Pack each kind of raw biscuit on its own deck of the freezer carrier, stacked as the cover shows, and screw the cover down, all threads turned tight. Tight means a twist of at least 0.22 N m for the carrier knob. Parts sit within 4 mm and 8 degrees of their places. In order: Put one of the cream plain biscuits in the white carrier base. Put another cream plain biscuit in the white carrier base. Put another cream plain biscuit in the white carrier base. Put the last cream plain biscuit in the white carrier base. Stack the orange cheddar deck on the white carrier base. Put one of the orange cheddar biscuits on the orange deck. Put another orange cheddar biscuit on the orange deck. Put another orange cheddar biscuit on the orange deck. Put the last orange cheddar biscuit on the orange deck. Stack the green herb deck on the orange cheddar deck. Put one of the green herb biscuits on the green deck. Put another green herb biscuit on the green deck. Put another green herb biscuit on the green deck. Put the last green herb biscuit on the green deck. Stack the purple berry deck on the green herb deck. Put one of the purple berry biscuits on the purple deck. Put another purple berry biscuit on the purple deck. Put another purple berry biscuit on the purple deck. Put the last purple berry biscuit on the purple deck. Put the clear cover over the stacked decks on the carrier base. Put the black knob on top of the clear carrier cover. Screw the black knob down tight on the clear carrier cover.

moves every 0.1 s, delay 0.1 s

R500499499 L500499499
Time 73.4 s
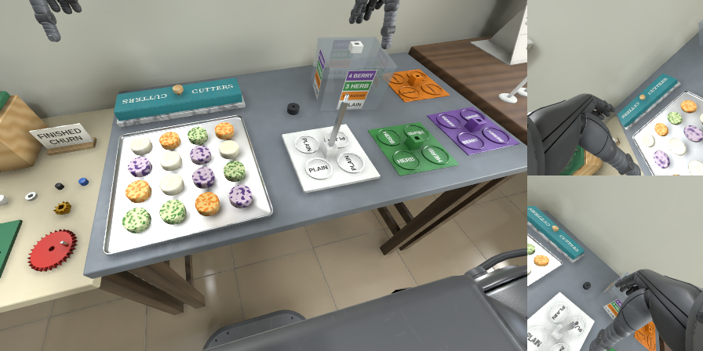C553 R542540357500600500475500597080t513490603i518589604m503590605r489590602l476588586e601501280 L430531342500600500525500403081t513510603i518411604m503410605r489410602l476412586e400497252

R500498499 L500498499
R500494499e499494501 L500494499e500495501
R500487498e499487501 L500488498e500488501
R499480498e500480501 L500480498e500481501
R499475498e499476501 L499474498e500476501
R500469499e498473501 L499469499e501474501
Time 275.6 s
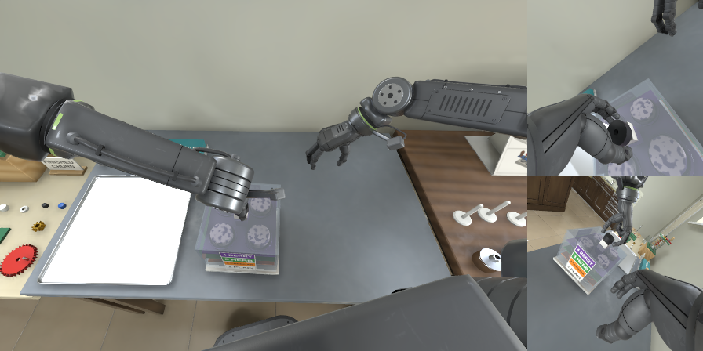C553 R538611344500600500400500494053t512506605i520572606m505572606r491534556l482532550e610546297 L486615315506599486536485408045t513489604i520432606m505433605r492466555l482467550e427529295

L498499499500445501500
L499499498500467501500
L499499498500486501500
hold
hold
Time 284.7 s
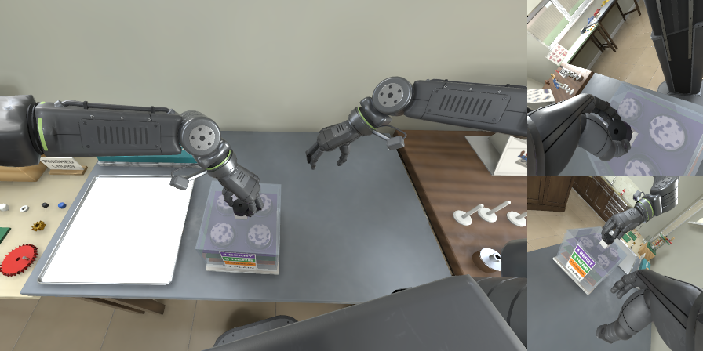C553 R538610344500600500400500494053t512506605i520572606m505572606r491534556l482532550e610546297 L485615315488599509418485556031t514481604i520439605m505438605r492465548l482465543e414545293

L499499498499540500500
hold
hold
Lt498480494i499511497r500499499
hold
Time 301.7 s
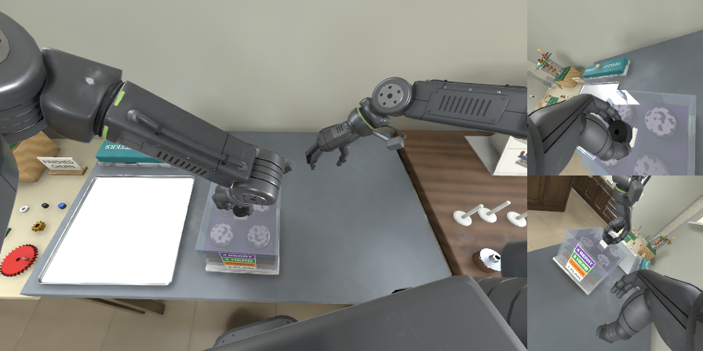C553 R538611344500600500400500494053t512506605i520572606m505572606r491534556l482532550e610546297 L486616315510599490571486431035t513484605i521438606m505437606r492466556l482467550e437525296

L501499498500549500500t501480495i498511497m500512496
L501499498500559499500t501483496m500509497e459509494
L501499498500564499500t501482495i499511497m500510497r500500498l501500498e443525493
L500499498501566499500t501480494i499512497m500511496r500500498
L500499497501567499500r500500498l500500498
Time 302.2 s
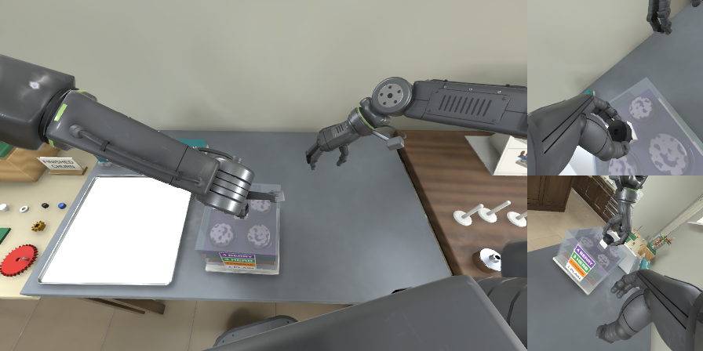C553 R538611344500600500400500494053t512506605i520572606m505572606r491534556l482532550e611546296 L486616315499599485495485401032t513483604i520439605m504438605r492466552l483467547e421528293

L500499497501567500500r500500498l500500498
L500499497501563500500m501510497r500500498e492481489
L500499496500558499500
L499499497500552499500m501511497r500499498l500499498e518471496
L500498499501545499500e499499499
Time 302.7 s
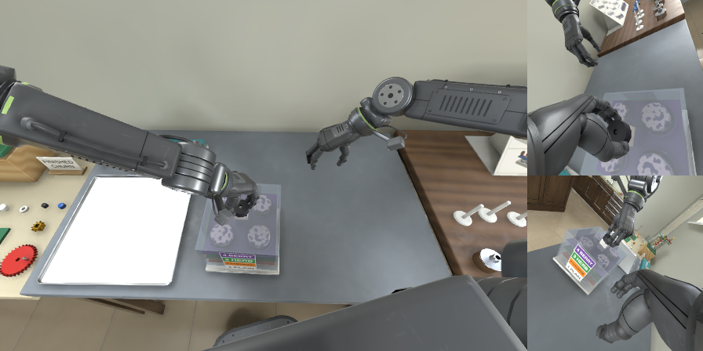C553 R538611343500600500400500494053t512506605i520572606m505572606r491534556l482532550e611546296 L486616314487599492417485446031t511482604i521439605m505437605r492466549l482467545e418520288

L500498499501540499500e477534502
L499498498500540499500e464558502
L498499498499548500500t502478494m500509497r500499499l500499499
L498499498500558500500
L498499498500565500500
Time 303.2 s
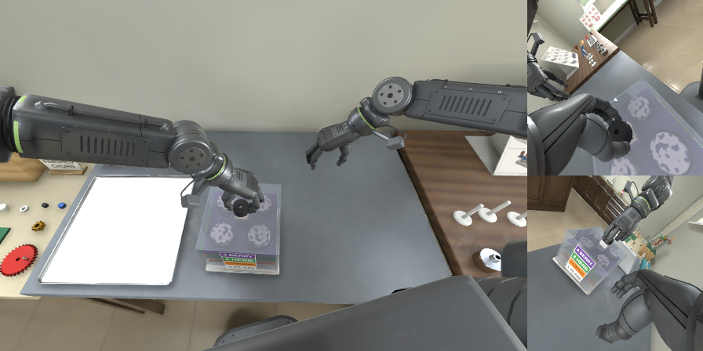C553 R538611344500600500400500494053t512506605i520572606m505572606r491534556l482532550e611546296 L486616315485599502402485511031t514483604i521439605m505438605r492465548l482466543e409539289

L498499498500567499500e520531514
L498499498500568499500e532516517
L498499498500564500500e536502516
L499499498500545500500
hold
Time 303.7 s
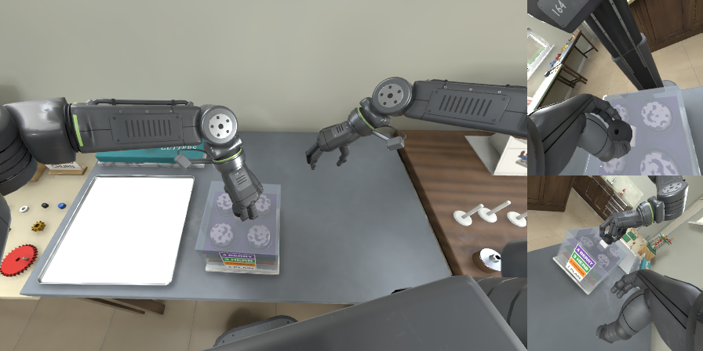C553 R538610344500600500400500494053t512506605i520572606m505572606r491534556l482532550e610546296 L485615315494599512451486586031t514482604i521439605m505439605r492465547l482465543e419546295

L499498498500508500500t500480494m500510497r499499499
hold
hold
L499499499501498500500t499484496i498509498m500508498
L500499499501492500500t500495499i499503499m500503499
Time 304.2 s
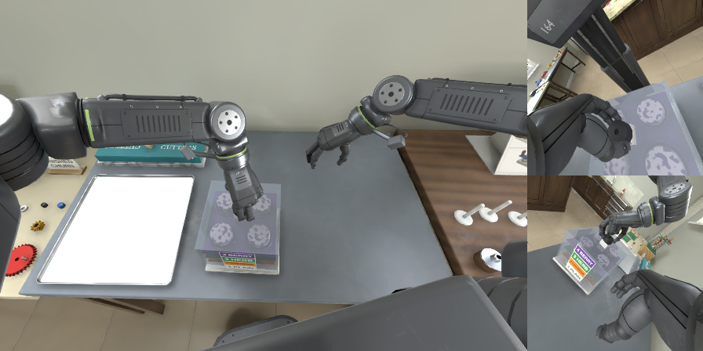C553 R538610343500600500400500494053t512506605i520572606m505572606r491534556l482532550e610546296 L486615315494599512457487589031t514483604i521439605m505439605r491464547l482465543e420546296

L500499499500474501500t500501500i500499500m500499500e488495495
L500499499500454501500t501501500i500499500m500499500
L500499499500441500500t501501500i500498500m500498500e474483487
L500499499500435499500t501502500i500498500m500498500
L500499499500434499500t500505500i500495500m500495500r500500501l500500501e484464486
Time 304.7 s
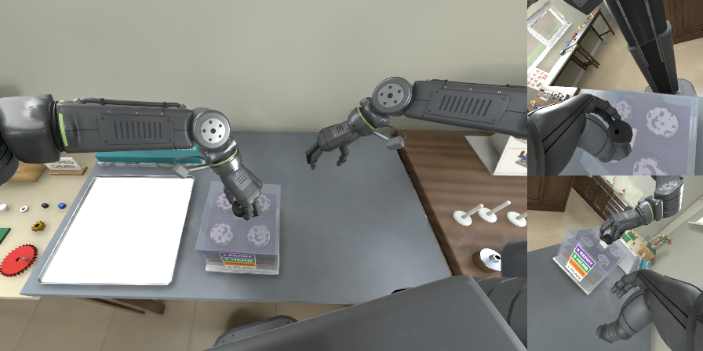C553 R538611344500600500400500494053t512506605i520572606m505572606r491534556l482532550e610546297 L486616315486599506412485545037t514485604i521436605m505436605r491464547l482465543e412542292

L500498499500436499500i500495500m500495500r501502503
L500498499500451498500t499503500i499497500m500497500r501502506l500501504
L501498498500468498500r500501503l500501503
L500499498500480499500m501500500r500500502l501501505e516473498
L499499499500484500500r500500502
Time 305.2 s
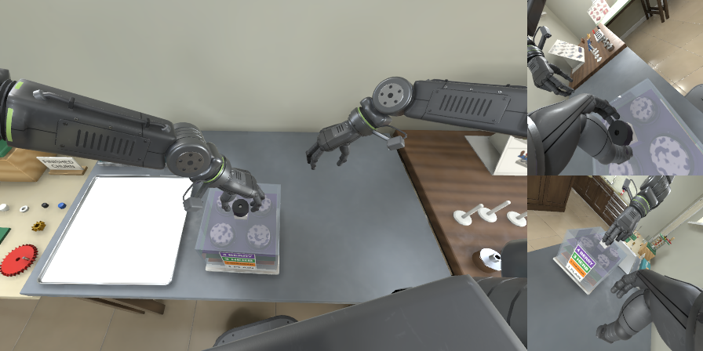C553 R538611344500600500400500494053t512506605i520572606m505572606r491534556l482532550e610546297 L486615315486599497403486479045t513489604i520432605m505432605r492466551l482466547e414525289

L500500499500485500500l501501503e526471499
L500500498500486500500e536467498
L501500497500486500500r500500502e550462496
L499500495498486500500l500500501e537473496
L499500495498483501500e495503500
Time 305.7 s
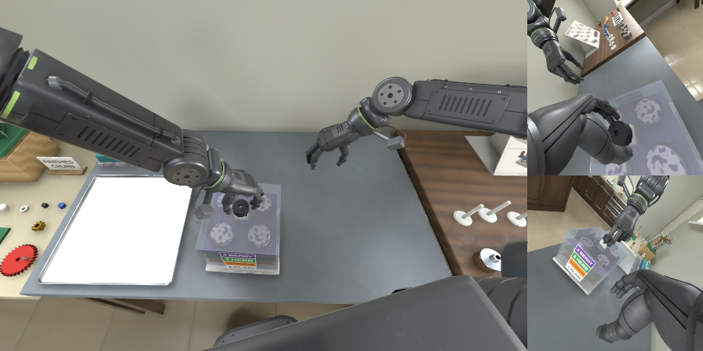C553 R538611344500600500400500494053t512506605i520572606m505572606r491534556l482532550e610546297 L486616315487599494410486458045t513489604i520432605m506432605r492466554l482467550e430510287

L498500498499469501500r500500501e452539505
L497500503502451500500
L496498506503438499500e470546509
L498497505503433499500e497530511
L501497502502433500500e514527515
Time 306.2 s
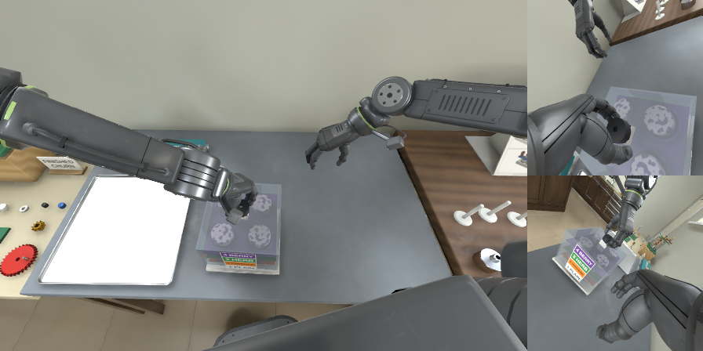C553 R538611344500600500400500494053t512506605i520572606m505572606r491534556l482532550e611546297 L486616315494599486458485410045t513489604i520432605m506431605r492466555l482467550e418526290

L502499500501433500500
L500500499500433500500e535510515
L498501498500434501500e552486511
L497500498500434501500e557478507
L498499498500437501500
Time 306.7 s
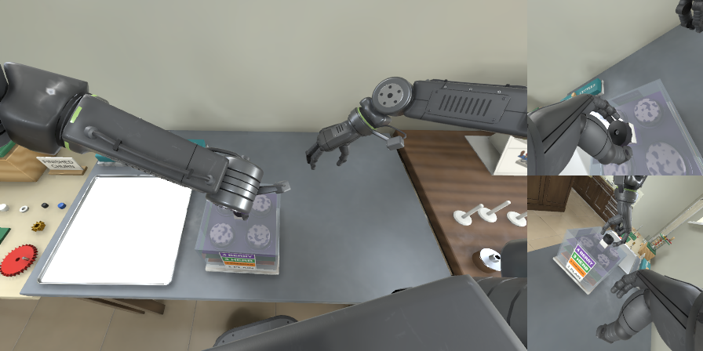C553 R538611344500600500400500494053t512506605i520572606m505572606r491534556l482532550e610546297 L486616316508599488553485417045t513489604i520432605m506432605r492466555l482467550e432527296

L499499497500456501500e523504505
L499499497500477501500
hold
hold
hold
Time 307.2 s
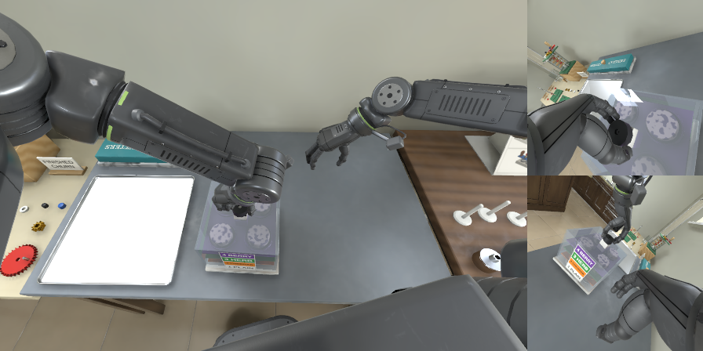C553 R538611344500600500400500494053t512506605i520572606m505572606r491534556l482532550e610546297 L486615315511599492581486444045t513489604i520432605m506432605r492466555l482467550e437528297

L500500499500501500500t500497500i500503500m500503500
Lt500495500i500505500m500505500
L500500499500503500500m500505500
L499499499500504500500t499496500i500505500m500505500
L499499498500508500500t499496500i500505500m500503500
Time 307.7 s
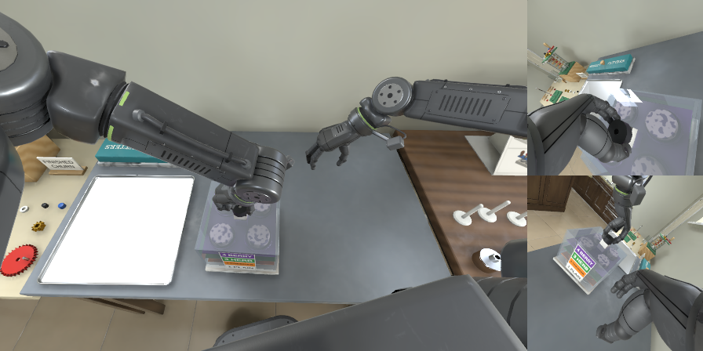C553 R538611344500600500400500494053t512506605i520572606m505572606r491534556l482532550e610546297 L486616316511599492580486441036t513485604i520437605m506436606r492466555l482467550e437528297

L500499498500512500500i500505500m499500500e499493498
L500499498500524500500t500497500i500501500m500503499e500483494
L500500498500536500500t501489498i500505499m500507498r500500498l500500498
L500500498500549500500t501481495i499510497m500511496e476495494
L500499498500559499500t501479494i499511497m500512496r500500497l501500498e454516495
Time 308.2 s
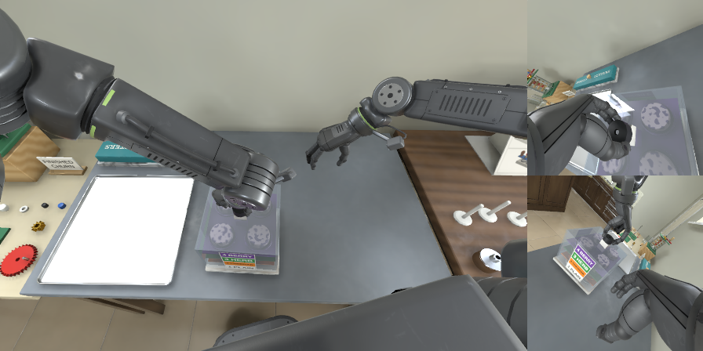C553 R538611344500600500400500494053t512506605i520572606m505572606r491534556l482532550e610546297 L486616316506599488550486414032t514482604i520439605m505438605r492466554l482467549e434523295

L500499498500564499500t500479494i499512497m500513496l501500498e443525493
L500499498501566499500r500500498
L500499498501567499500r500500498l500500498
L500499497501567499500r500500498l500500498e477491486
L500499497500563499500
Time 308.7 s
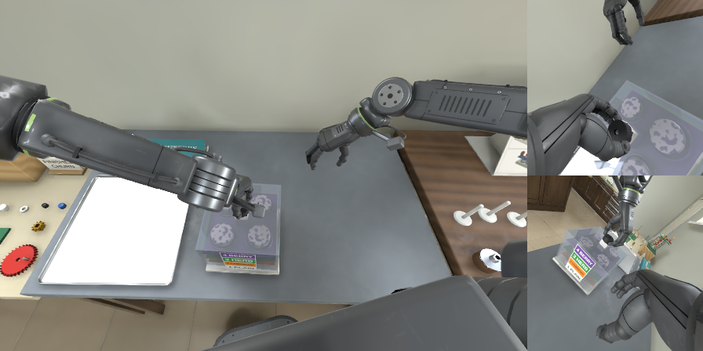C553 R538611344500600500400500494053t512506605i520572606m505572606r491534556l482532550e611546296 L486616315493599487456485412031t513482604i521439605m506438605r492466551l483467546e416528290

L500499496500558499500r499500498l500500498
L499499497500552499500e519472496
L499499499501545499500e501498499
L500498500502540499500t503480494r500499498l500499499e478533502
L499499499501540499500e465559503
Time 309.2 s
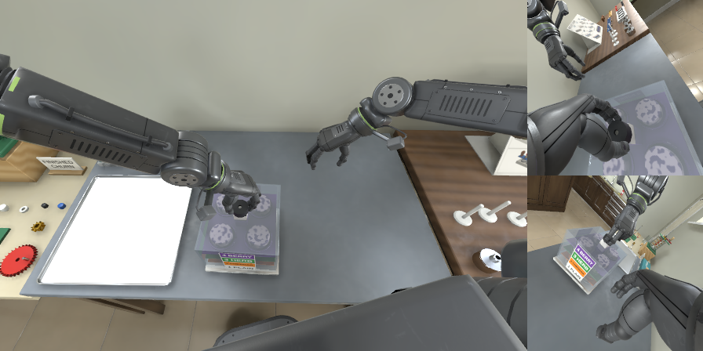C553 R538611344500600500400500494053t512506605i520572606m505572606r491534556l482532550e610546297 L486616315486599496407485468031t513483604i520441605m506439605r491466549l482467544e415523288

L498499499500548499500
L498499498499558500500
L498499498500565500500
L498499498500567499500t500478494m499511497r500499499l500499499e520531514
L498499498499567499500e530517516
